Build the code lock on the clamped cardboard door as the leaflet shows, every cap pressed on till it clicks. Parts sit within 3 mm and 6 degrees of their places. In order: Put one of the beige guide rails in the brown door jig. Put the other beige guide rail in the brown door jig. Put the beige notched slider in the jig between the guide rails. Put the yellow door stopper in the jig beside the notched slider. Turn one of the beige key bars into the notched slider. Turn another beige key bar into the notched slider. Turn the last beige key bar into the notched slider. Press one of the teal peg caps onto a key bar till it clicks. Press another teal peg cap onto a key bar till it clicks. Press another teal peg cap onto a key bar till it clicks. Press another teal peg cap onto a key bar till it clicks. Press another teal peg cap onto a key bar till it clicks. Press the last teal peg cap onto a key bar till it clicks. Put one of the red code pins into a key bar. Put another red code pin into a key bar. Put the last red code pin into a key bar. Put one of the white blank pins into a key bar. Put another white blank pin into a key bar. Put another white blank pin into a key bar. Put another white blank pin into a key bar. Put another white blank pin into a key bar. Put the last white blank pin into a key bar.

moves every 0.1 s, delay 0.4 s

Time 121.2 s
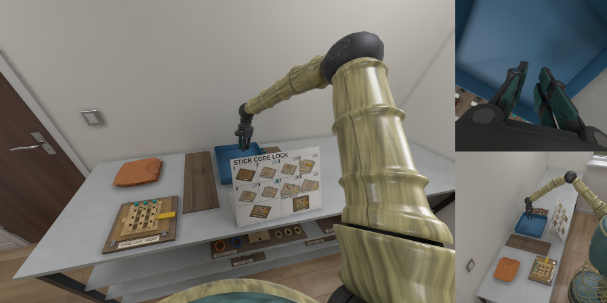C536 R527635446500600499452501588022e573511357

R541501533501509499500
R540506532501508499500e506527511
R537511529501507500500e506530512
R530516523501507500500e503529511
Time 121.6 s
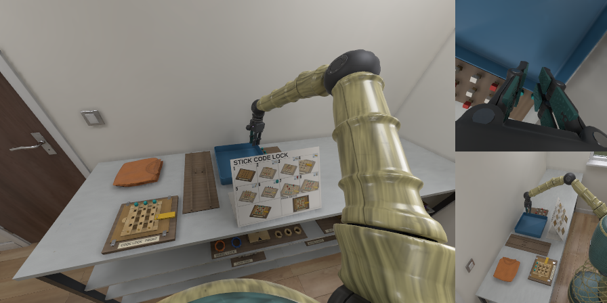C536 R546635461500600499464501593022e578519360

R520519516501506499500e500525510
R510518509501504499500
R505515504
R502511501500501500500
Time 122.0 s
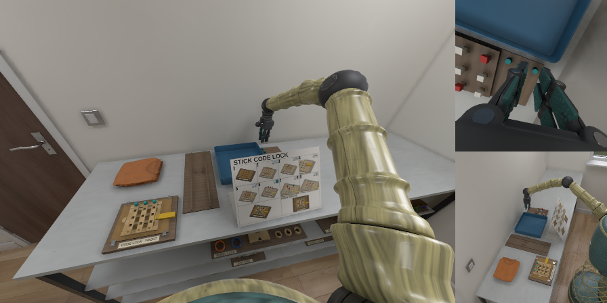C536 R562638474500600499475501597022e581531365

R500507500500501500500
R499503500
hold
hold
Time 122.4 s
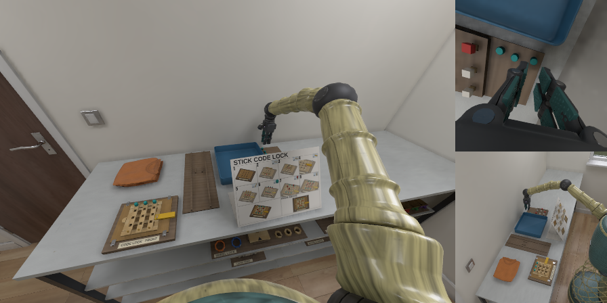C536 R567646478501600499480501598022e581540369

hold
hold
R498499499
hold
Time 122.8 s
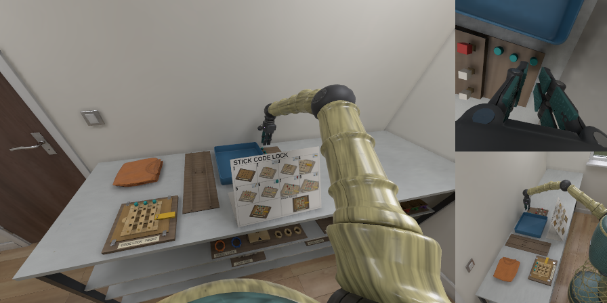C536 R567647478501600499481501598022e581541369

R499499499
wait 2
R500503500
R501507499
R501512499
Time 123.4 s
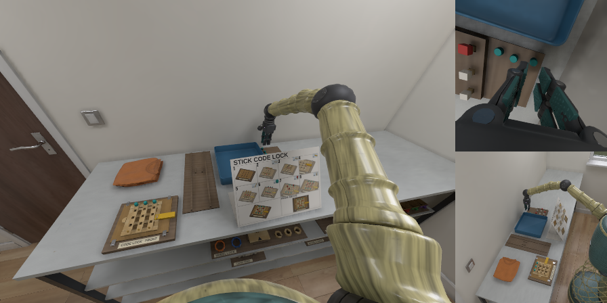C536 R567647478501600499481501598022e580541369

R500515500
R499515500
R499513500
R500511499
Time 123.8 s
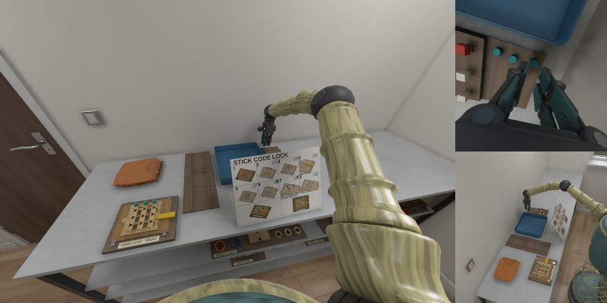C536 R567649478501600499481501598022e580542369

R500508499
R500505500
R499503500
hold
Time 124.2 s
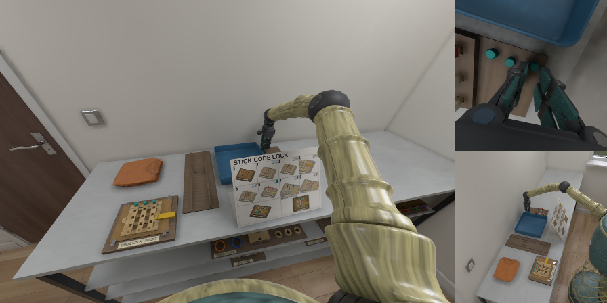C536 R567656478501600499481501598022e580545370

hold
R500499499500500500479
hold
hold
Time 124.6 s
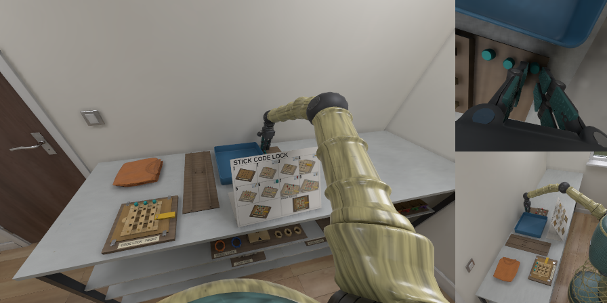C536 R567658478500600499481501598022e579547371

hold
hold
hold
R499491500
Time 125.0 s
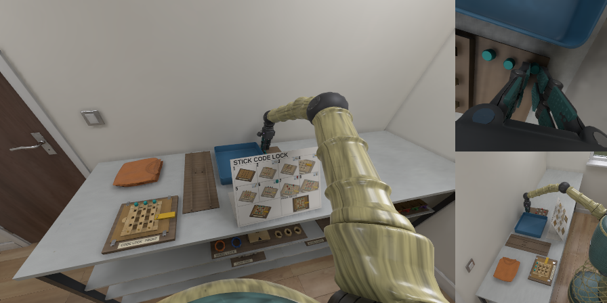C536 R567658478500600499481501598015e579547371

R499480499
R497465497500497500500e507479491
R494455493500494500500
R488455487500494500500
R481462481500494500500
R472474473499493500500
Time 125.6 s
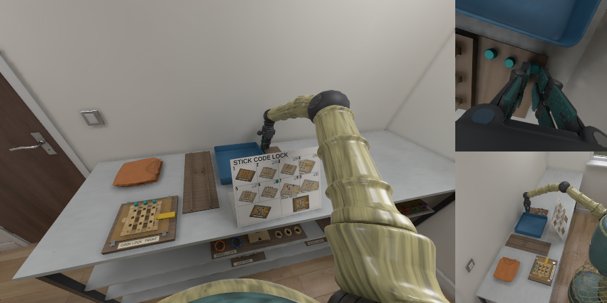C536 R567655477500600499481501598015e580544370

R467484467499493500500e501469486
R464493464499493500500e500472486
R461498461499493500500e496474487
R460500461499493500500e493476488
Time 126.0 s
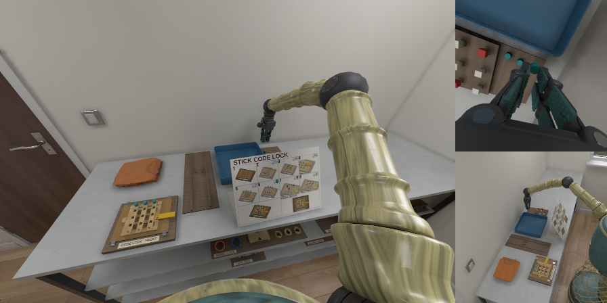C536 R562637473500600500473500596015e582530364

R459500461499492500500e491478489
R460499461499492501500e490480490
R460500461499492501500e489481490
R460500461499492500500e487482491
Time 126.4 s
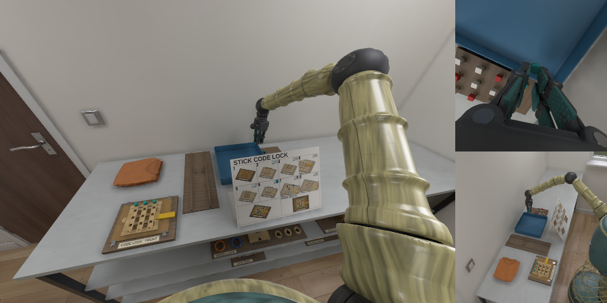C536 R547633458501600500463500593015e581517358

R460500462500492500500e485483492
R459500462500491500500e484485493
R459499462499491500500e483486493
R459499462499492500500e481487493
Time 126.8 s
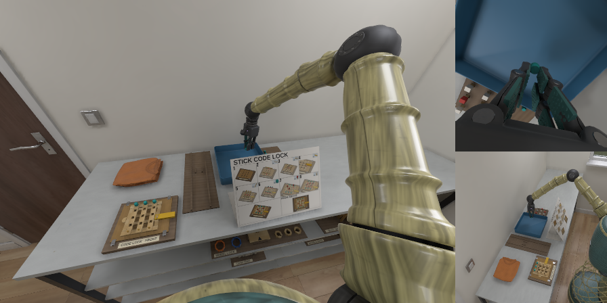C536 R530633441500600500452500588015e577507354

R459500462499492501500e480487493
R459499463500491501500e479488494
R459500463500491500500e477490494
R459500463499492500500e476491494
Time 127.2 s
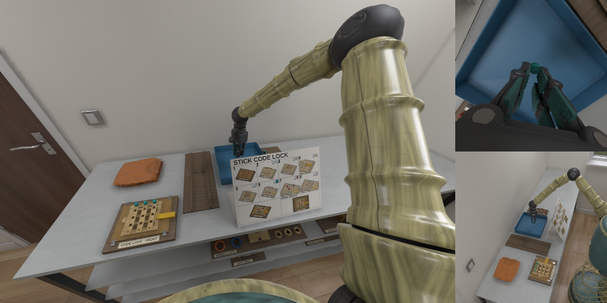C536 R513633425501600500441501581015e569500350

R459500463499492500500e475492494
R458499464500492501500e475492494
R458500464500492501500e473493494
R459499464499491500500e472494494
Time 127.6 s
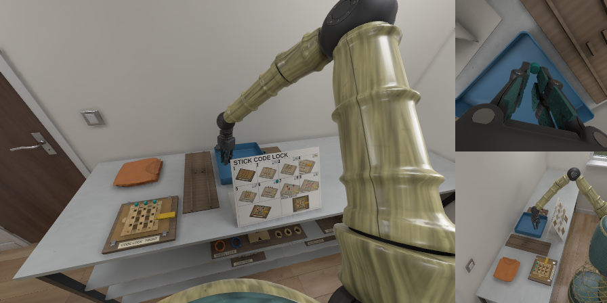C536 R495633409501600500431500572015e559494347

R458500464499491500500e472496494
R458500464500492500500e471497494
R458500464500492501500
R458499465499492501500
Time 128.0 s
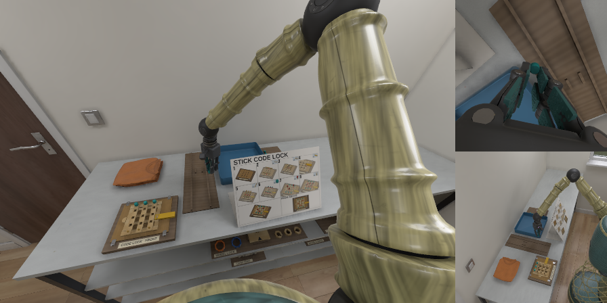C536 R477633393501600500423500564015e547491344

R458500464499492500500e469500493
R458500465500492500500e469501492
R457500465500492501500e468501491
R458500465499492501500e469502491
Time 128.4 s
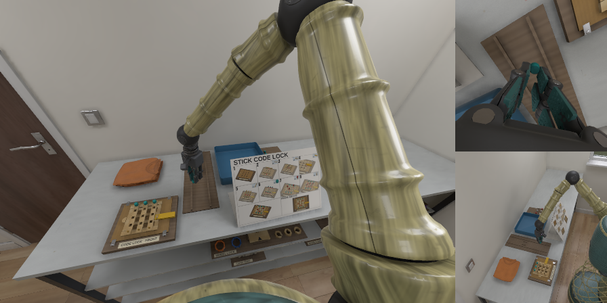C536 R459633377501600500415501553015e534489341

R457500465499492500500e468504491
R457500466500492500500e468505491
R456500466500492501500e468505490
R457500466500492501500e469506490
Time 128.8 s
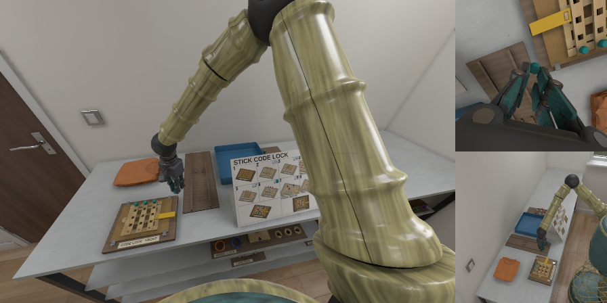C536 R441633362501600500409501542015e519488337

R457501466500493501500e468508489
R460506468500493500500e467511490
R464512471500494500500
R473520479499495501500
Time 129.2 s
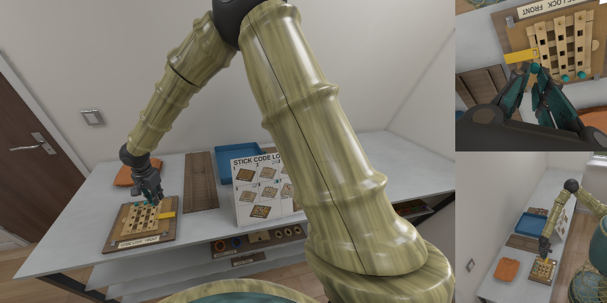C536 R422633347501600500405501531015e505490332

R483525487499496501500
R493523494500497501500
R498518499e491510503
R500512499e497510507
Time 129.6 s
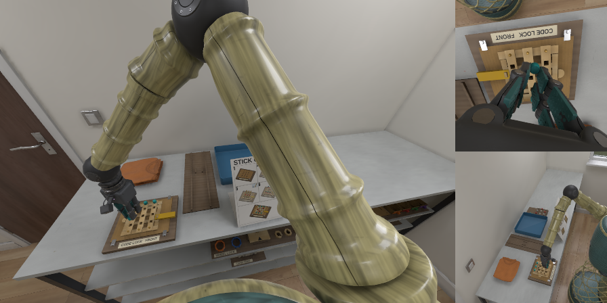C536 R404635334502600500402501521015e490494327

R500507500e501508508
R501503501
hold
hold
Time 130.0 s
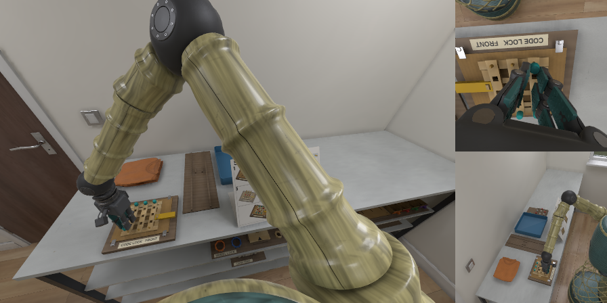C536 R400645330501600500401501517015e483501328

hold
hold
hold
R500500500
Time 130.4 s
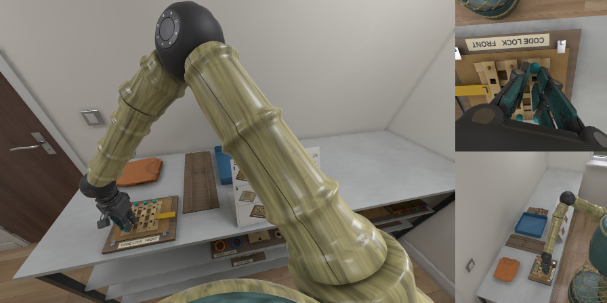C536 R400647330500600500401500517015e483503330

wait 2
R501501500500499500500
R501502500
R500502500
R499502500
R500502500
R500502500
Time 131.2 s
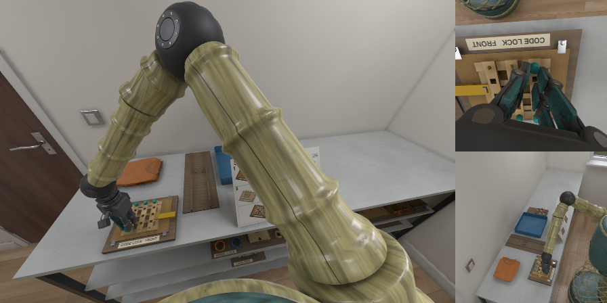C536 R400647330501600500401501516015e483503330

R500503500
R500504500
R500504500e499504503
R500505500e501507507
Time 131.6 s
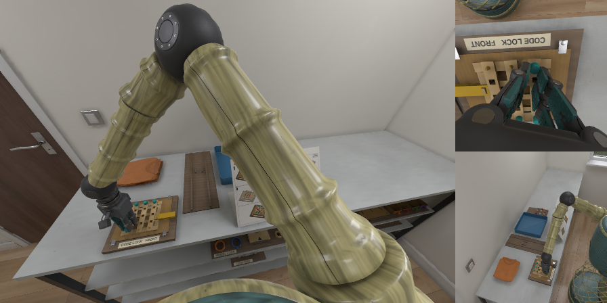C536 R400648330501600500401501516015e482503330

R500506500e502508509
R500506500e502508509
R500506500e500506505
Re498504501
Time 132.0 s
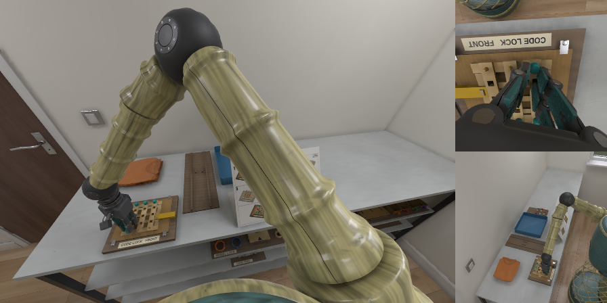C536 R400650331501600500401501516015e482504331

R500506500
hold
hold
R500504500
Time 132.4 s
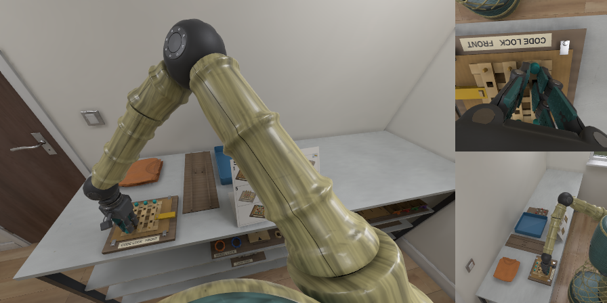C536 R400651331500600499401500516015e483507335

R500501500
R500499500
R500498500
R500497500
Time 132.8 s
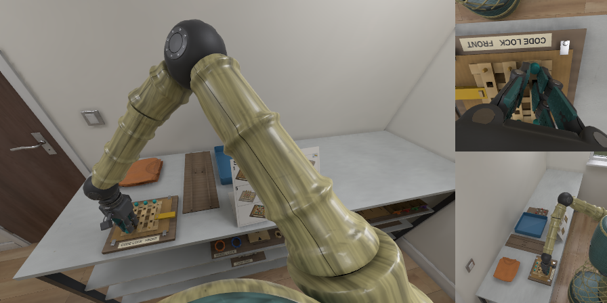C536 R400651331500600499401500516015e483507335

hold
hold
R500497500500500500510
R500497500500500500507
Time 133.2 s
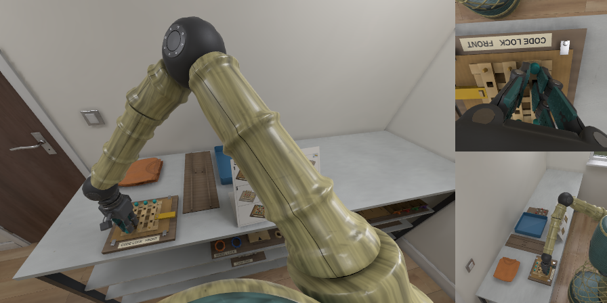C536 R400650330501600500401501516015e483507334

hold
hold
hold
hold
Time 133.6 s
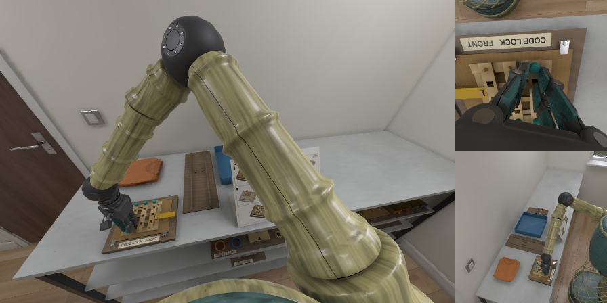C536 R400650330501600500401501516024e483506333

hold
R500491500
R502482501500501500500
R508473506500502500500e519485502
R516470512500503500500e527484505
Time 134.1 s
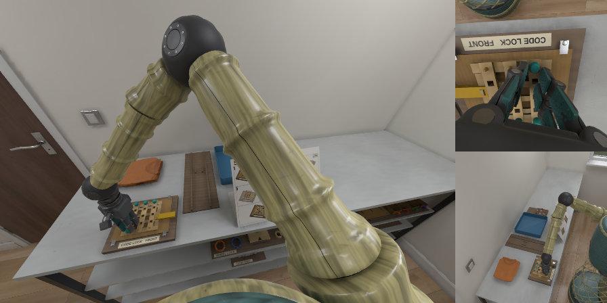C536 R400650330501600500401501516022e483506334

R528474523500504500500e535483508
R537481531500505499500e540486511
R542488535499505499500
R543493536499505500500
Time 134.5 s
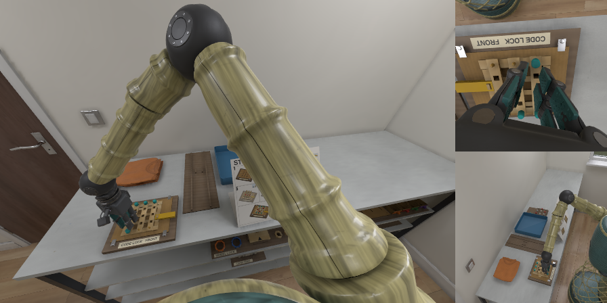C536 R401643332501600500401501517022e488502334

R543497537500505500500e538494512
R544499536500505499500e537497512
R544500536500506499500e537498512
R544500536500506500500e537499511
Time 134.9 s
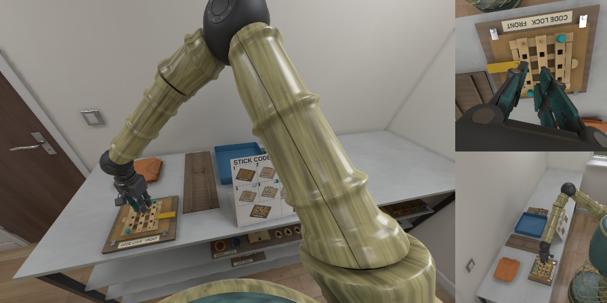C536 R416634343501600500403501524022e504496338

R544500536501506500500e537500509
R543500536501505499500e536501508
R543499536500505499500e535502507
R544500537500506499500e535502507
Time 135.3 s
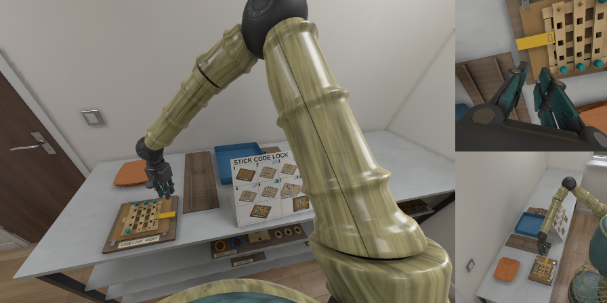C536 R435633359500600499405501532022e521494343

R544500537500506500500e535504506
R543500537500506500500e535505505
R543499536501506499500e534506504
R543500536501506499500
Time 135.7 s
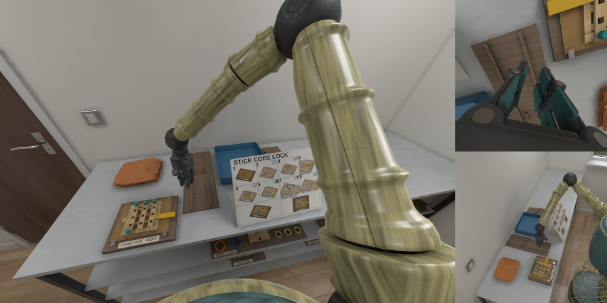C536 R454633375500600500408501539022e538495347

R543500536500506500500
R543500536500506500500e531508504
R544500536500506499500e530509503
R544499536501506499500e528510503
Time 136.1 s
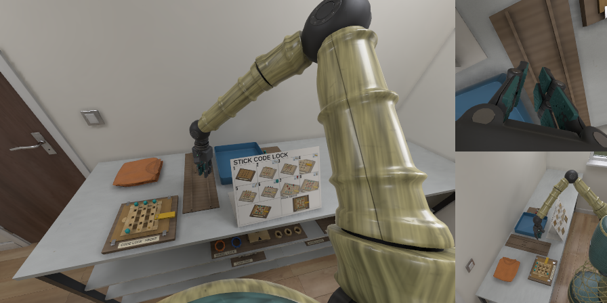C536 R473633391500600499412501547022e554497349

R543499536501506499500e527510502
R543499536500506500500e525511502
R543500536500506500500e524512502
R543500536501506500500e522513503
